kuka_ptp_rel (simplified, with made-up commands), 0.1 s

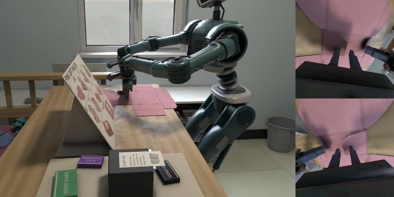R joints 72 38 -82 93 95 -64 49, 486 -69 41, 0 50 -87, 1 -87 -50, 28. L joints 72 36 -82 93 93 -64 52, 483 49 43, 0 -50 -87, 0 -87 50, 28. Torso joints 336. Base. Camera 543 1409 458, -12 -94 -31, -99 12 2

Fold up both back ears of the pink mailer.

R: PTP_REL {A1 -0.23, A2 -0.09, A3 -0.07, A4 -0.04, A5 -0.21, A6 0.21, A7 0.00}
R: GRIP(28.2)
L: PTP_REL {A1 -0.15, A2 -0.15, A3 -0.07, A4 -0.07, A5 -0.19, A6 0.15, A7 0.06}
L: GRIP(28.1)
